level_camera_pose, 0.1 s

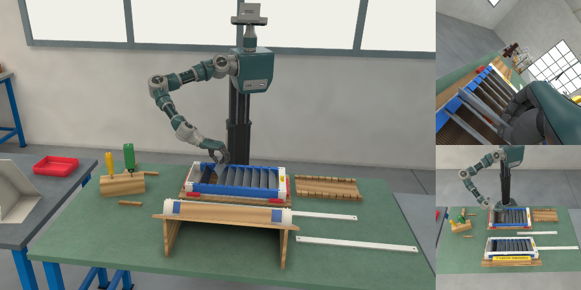R 25 809 1504, 36 92 -16, 93 -37 -2, 0, tips 15 31 125, 21 43 118, 5 43 114, -13 68 122, -28 70 109. Base. Camera 926, 0 43 90, 100 0 0
R506702626536592484593463498000t500500500i500500500m500500500r500500500l500500500 B500500500

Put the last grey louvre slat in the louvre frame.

R493704627546586481588453501000t502518494i499495497m500492494
